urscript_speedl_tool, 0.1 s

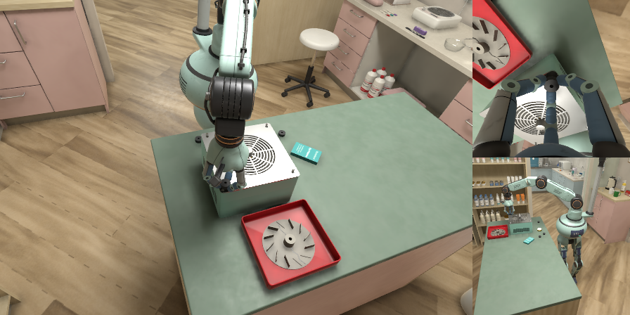R 14 556 423, 0 100 0, -70 0 71, 19, tips 0 -17 146, 15 10 146, -15 9 146. Base. Camera 1560, 5 74 67, 100 -7 0

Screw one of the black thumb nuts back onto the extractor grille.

speedl(in_tool([0.000, 0.005, 0.001, 0.03, 0.04, 1.77]), a=5)
rq_move(245)
set_thumb([0.000, -0.045, 0.020])
set_index([0.071, 0.045, 0.035])
set_middle([-0.065, 0.030, 0.030])
set_base([0.000, 0.000, 0.00])
